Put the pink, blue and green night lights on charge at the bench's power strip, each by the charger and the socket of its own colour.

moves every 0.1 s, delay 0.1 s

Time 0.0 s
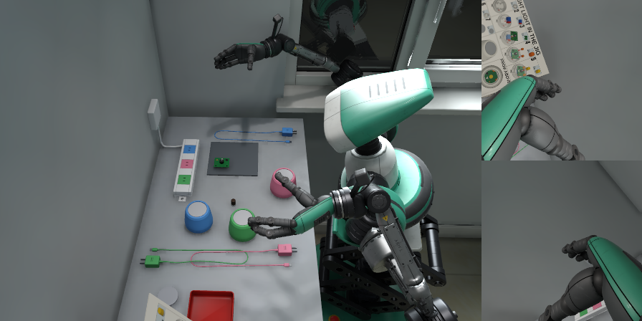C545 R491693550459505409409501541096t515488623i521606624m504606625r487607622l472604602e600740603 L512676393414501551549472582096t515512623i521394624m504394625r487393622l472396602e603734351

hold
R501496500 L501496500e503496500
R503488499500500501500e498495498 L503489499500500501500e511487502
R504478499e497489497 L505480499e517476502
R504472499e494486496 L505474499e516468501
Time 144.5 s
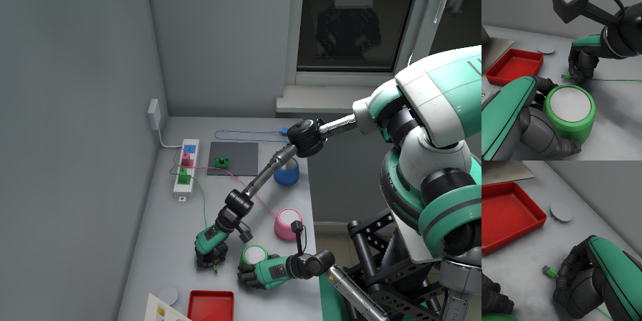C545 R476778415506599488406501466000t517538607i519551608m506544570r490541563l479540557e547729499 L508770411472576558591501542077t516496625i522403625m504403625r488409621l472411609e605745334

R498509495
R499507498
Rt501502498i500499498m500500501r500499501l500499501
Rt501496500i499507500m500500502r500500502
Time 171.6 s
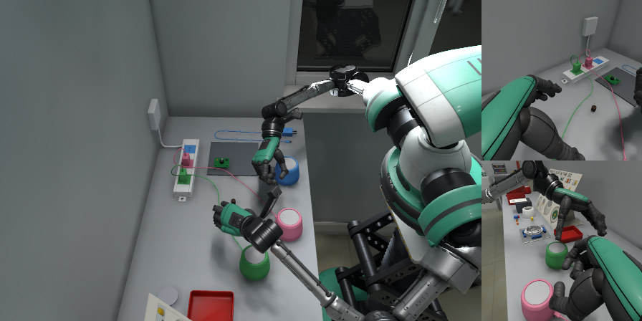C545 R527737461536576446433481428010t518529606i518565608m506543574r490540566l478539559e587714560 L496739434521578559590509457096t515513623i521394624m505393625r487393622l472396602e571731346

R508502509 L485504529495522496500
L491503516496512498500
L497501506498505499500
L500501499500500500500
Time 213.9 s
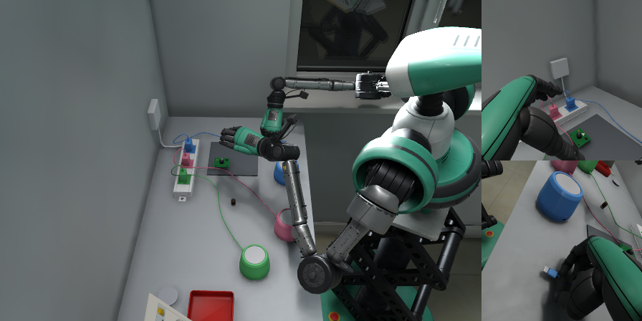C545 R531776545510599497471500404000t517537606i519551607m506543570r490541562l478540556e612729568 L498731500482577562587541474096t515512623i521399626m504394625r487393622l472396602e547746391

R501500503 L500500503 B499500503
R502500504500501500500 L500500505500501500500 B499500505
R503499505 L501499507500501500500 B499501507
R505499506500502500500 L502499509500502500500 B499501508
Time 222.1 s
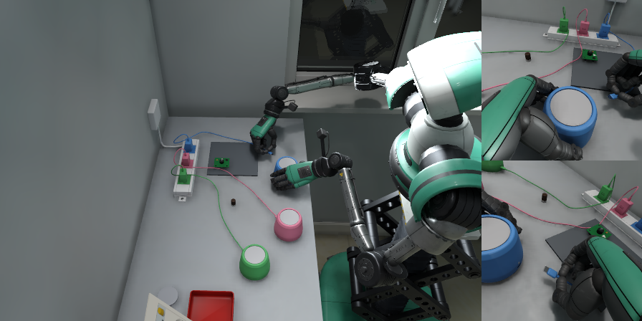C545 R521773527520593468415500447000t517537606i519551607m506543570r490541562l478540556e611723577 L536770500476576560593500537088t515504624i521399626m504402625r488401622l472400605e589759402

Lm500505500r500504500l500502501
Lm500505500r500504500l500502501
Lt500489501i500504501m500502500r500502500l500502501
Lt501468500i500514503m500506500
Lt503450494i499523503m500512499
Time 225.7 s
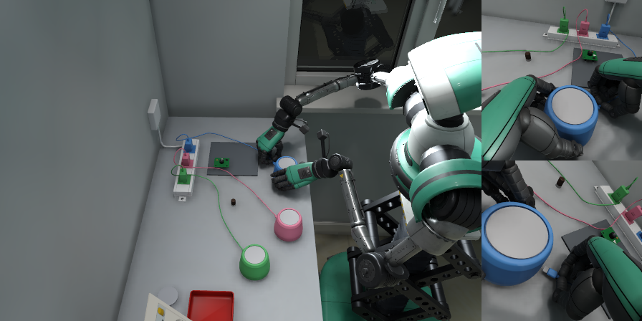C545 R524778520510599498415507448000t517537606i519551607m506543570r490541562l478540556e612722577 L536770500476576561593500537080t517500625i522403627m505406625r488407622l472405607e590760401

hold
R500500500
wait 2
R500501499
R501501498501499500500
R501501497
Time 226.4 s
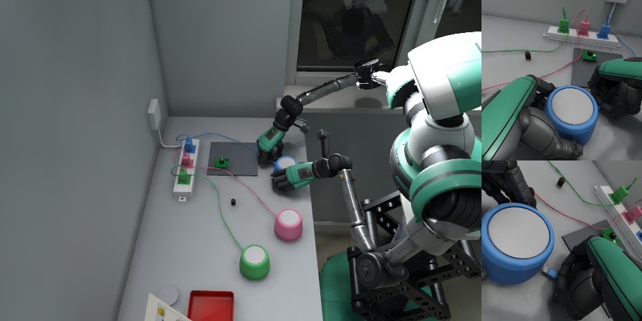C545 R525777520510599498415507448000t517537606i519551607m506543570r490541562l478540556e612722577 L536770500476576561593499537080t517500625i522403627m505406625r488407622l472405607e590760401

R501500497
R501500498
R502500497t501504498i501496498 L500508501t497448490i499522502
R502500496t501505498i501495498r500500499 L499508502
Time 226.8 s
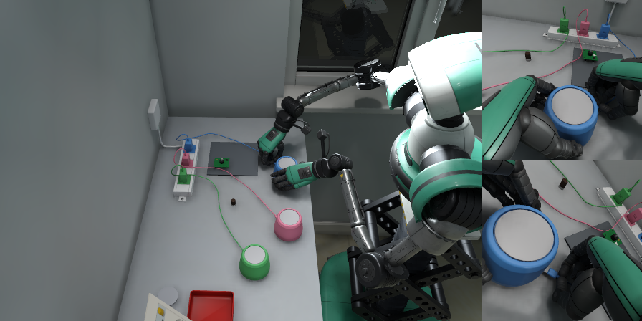C545 R525777519510600499415508448000t517537606i519551607m506543570r490541562l478540556e612722577 L536770500476576561593499537080t517500625i522403627m505406625r488407622l472405607e590760401

R503501495i501495497
R502501495499500500500t501507497i501494496
R502501496i501493496 L499508502
Rt502508496
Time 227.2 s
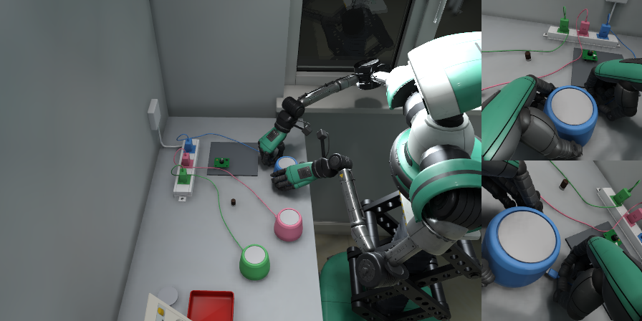C545 R526777519509600499415507448000t516538606i519551608m506543570r490541562l478540556e612722577 L536770500476576561593499537080t516500625i522403627m504406625r488407622l472405607e590760401

Ri502492495 Lt503447490i499524502m500515499
Rt503509495i502491494
R503500495t503510495i502490494m500500499 L499508503
R504499494
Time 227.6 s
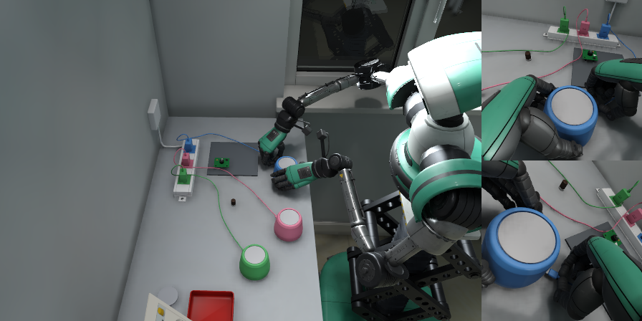C545 R526777519509600498415507448000t516538606i519551608m506543570r490541562l478540556e612722577 L536770500476576561593499537080t517500625i522403627m504406625r488407622l472405607e590760401

R507499490t503511494i502489493 L498507505
R509500486 L497507507
R511502484t503512493i502487491r500500499l500500499 L496507509
R512503483 L496507509
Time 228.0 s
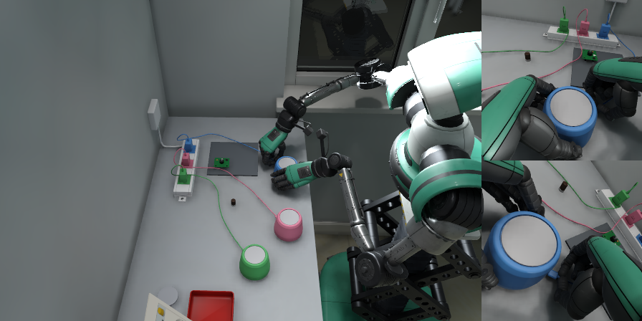C545 R527776517509600499414507449000t516538606i519551609m506543569r490541562l478540556e613722578 L536770501477576560593499537081t515501624i521404627m504407625r488407622l472405607e589760402

R510502485t504513492i503486489m500500499 L496508509499500501500
L497508508
R504502491t504514491i503485488 L498509505
R500502497 L500509502
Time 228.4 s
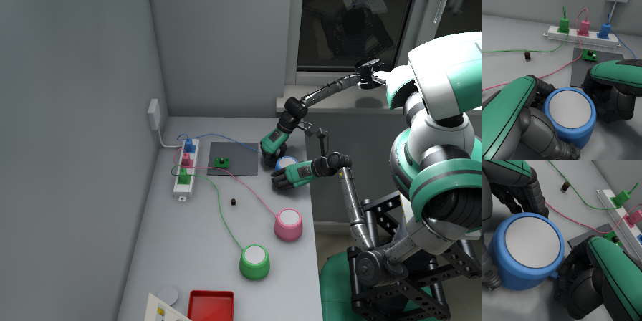C545 R527776517509600499414507449000t516539606i519552609m507543568r490541561l478540555e613722578 L536770501477576560593499537081t512502624i520405627m503408625r488407622l472405607e589760402

R497501501t504515490i504483487r500501499l501501499 L500509501
R496501503 L500509501
R496500504t504517489i504483486m500501499
L500508501
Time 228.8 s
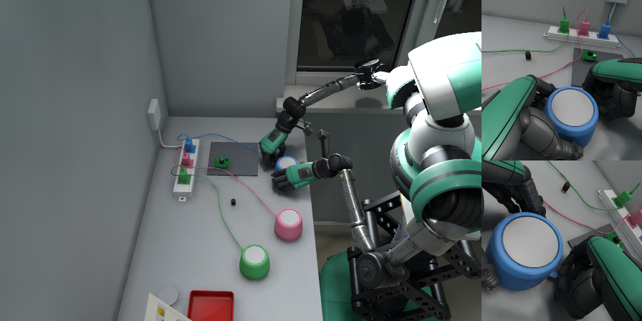C545 R527777517510599498415507448000t516539606i519552609m507543568r490542560l479541554e613722577 L536770500476576561593500537080t517502624i522405627m504408625r488407622l472405607e590760401

Rt504518488i505482485r499500499 Lt500445490
hold
Rt504519487i505481484m500500499l500500499 L500507500
L500504500
L500501500t498458496i498516502m500510500l501501501
Rt503514491i503487489m500499501r500500501l501500501 Lt499486501i499505501m500503500l500500501
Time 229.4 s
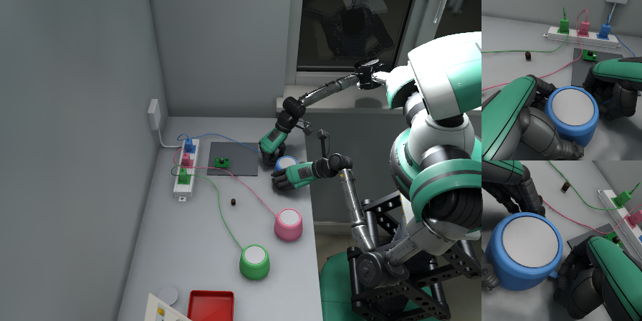C545 R527777518510599498415507447000t516539606i519552609m507544566r490542559l478541553e612722577 L536770500476576560593500537080t518502624i522405627m504408625r488407622l472405607e590760401

Rt502502497i501500496m500501503r500500502l500500503 L500501500t500501500i500499500m500499500r500499500l500499500
Rt501493501i499510498m500499507r501497504l500500504 Lt500502500i501498500r500498500
R499500501t500492502i498511499r500497504 Lt500502500m500499500r500497500l500497499
Rt500492501m500500502r500499503 Lt500501500m500498500r500497500l500497499
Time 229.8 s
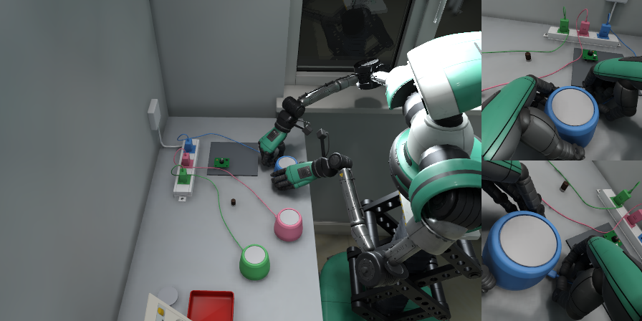C545 R526777518510600498415507448000t518536606i519557607m507544572r490540562l478541557e612722577 L536770500476576560593500537085t518505624i522404627m504406625r488405622l472405607e590760402

Rt500497500m500500502l500499501 Lt499505499i500498499m500493500r500493500l500494497
Rr500501501 Lt498509498i499493498m500488500r500490500l500491495
Rr500501501l500499501 Lt497507498i498490497l500492496
R500500500r500501501 Lt498503500r500496500l500496498
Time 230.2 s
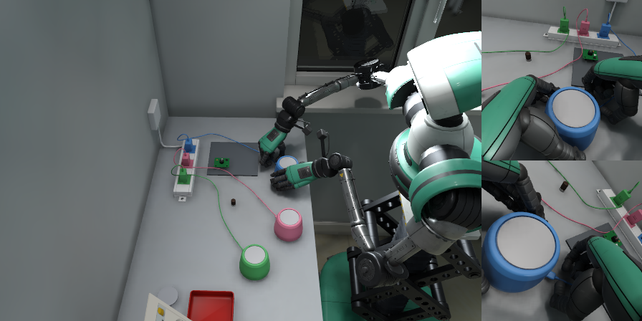C545 R526777518510600498415507448007t517531607i518563607m507543574r490540565l478540558e612722577 L536771500476576560593500537096t517512623i522401626m504397625r488396622l472397603e590760402

Rl501500501
Rr500500501l501500501 Lt500499501
Ll500501500
hold
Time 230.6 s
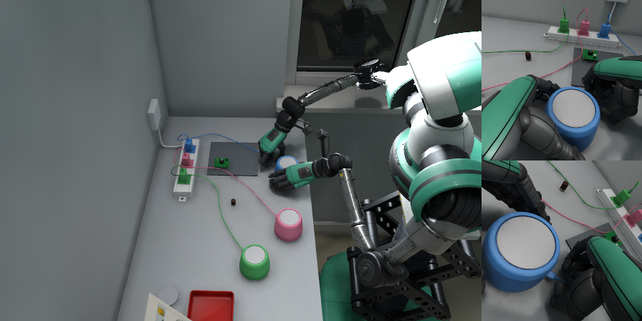C545 R526777518510600498415507448007t517531607i518563607m507543574r490540566l479540559e612722577 L536771500476576560593500537096t515513623i521394624m504394625r488394622l472395602e590760402

hold
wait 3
R501500499
hold
hold
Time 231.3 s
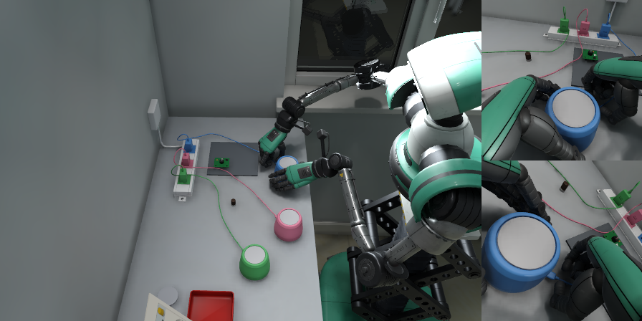C545 R526777518510600498415507448007t517531607i518563607m507543574r490540566l479539560e612722577 L536771500476576560593500537096t516512623i521394624m504394625r488394622l472396602e590760402

hold
Rt499494500i499506500 L502494496
R500499501t499490500i499509500 L503486492
R499495502 L506476486e496497492
R497491504499500499500 L507467481e494496491
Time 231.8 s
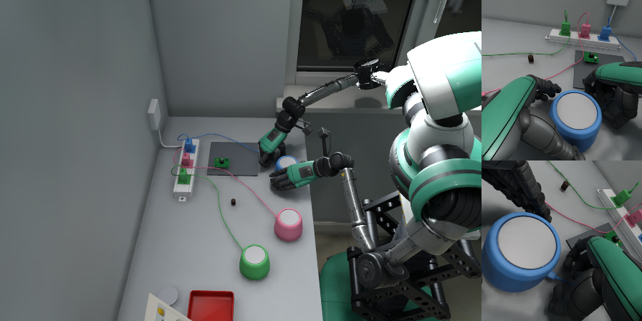C545 R526777518510599498415507448018t517523607i517570607m507543574r490540566l479539560e613722577 L537767498476576560593500537096t516512623i521394624m504394625r488394622l472396602e590760401

R494485509495500495500 L507458474500500501500e493495487
R492480512490500491500 L505453469500501503500e492495484
R490472512481499489500 L502449464500504506500e490492477
R490467509473499490500 L499450463500506507500e489490473
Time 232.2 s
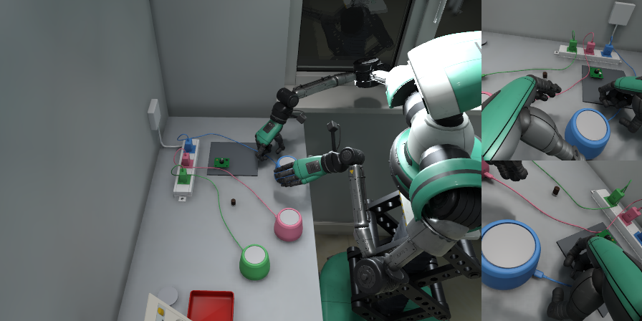C545 R524770521518598488416509447022t516521607i517572607m507543574r490540566l479539560e611721577 L539750487474575560593503536096t516512623i521394624m504394625r488394622l472396602e587758396

R485457503471497490500 L496457468499504506500
R482452497473495490500 L494468477499499503500
R479456495479494492500 L495483488
R481467498485494494500
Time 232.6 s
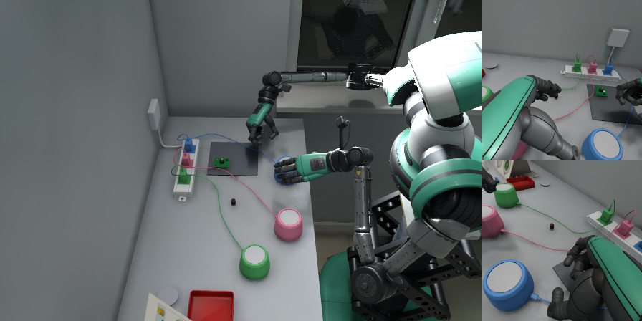C545 R518752521532583454419499441022t516521607i517572607m507543574r490540566l479539560e604722574 L537734476471574561594509534096t516512623i521394624m504394625r488394622l472396602e583754388

R489482499491496496500 L500499500
hold
hold
R501499500
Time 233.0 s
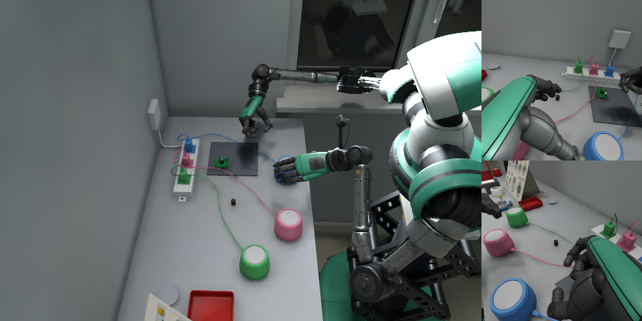C545 R514745520538576447422496438022t516521607i517572607m507543574r490540566l479539560e596723569 L537733475471574560594509534096t516512623i521394624m504394625r488394622l472396602e582754389

hold
hold
hold
R500500500
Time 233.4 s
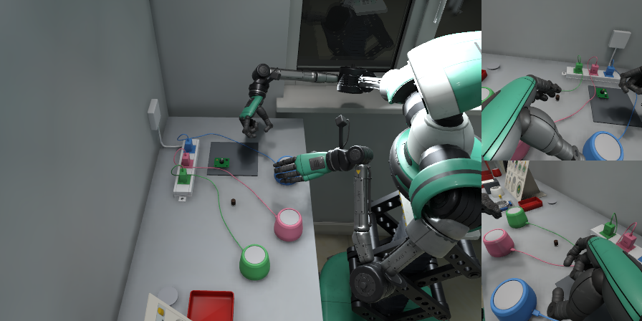C545 R514745520538576447422496438022t516521607i517572607m507543574r490540566l479539560e596723569 L537733475471574560594509534096t516512623i521394624m504394625r488394622l472396602e582754389

hold
hold
hold
hold
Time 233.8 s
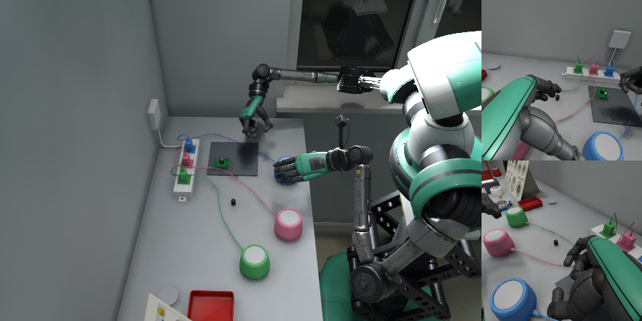C545 R514745520538576447422496438022t516521607i517572607m507543574r490540566l479539560e596723569 L537733475471574560594509534096t516512623i521394624m504394625r488394622l472396602e582754389

done
